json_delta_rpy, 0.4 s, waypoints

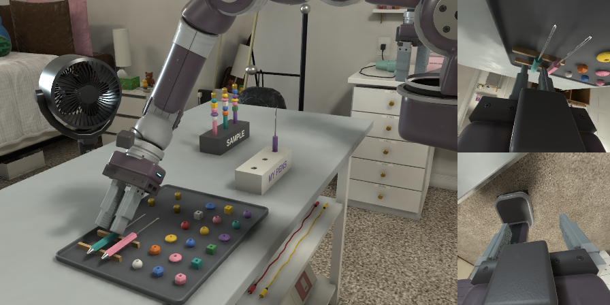R 313 -269 997, 0 0 -100, 0 -100 0, 94. L 465 514 825, -14 66 -74, -95 -30 -9, 23. Base. Camera -163 826 1206, 68 -65 -35, -69 -72 -1

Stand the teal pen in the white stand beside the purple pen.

{"right": {"position": {"x": -0.1, "y": -0.3, "z": -0.1}}, "left": {"position": {"x": -1.2, "y": 0.8, "z": -14.4}, "rotation": {"roll": 0.0, "pitch": -0.1, "yaw": -0.1}}, "base": {"forward": 0.0, "left": -0.2, "turn_left": 0.0}}
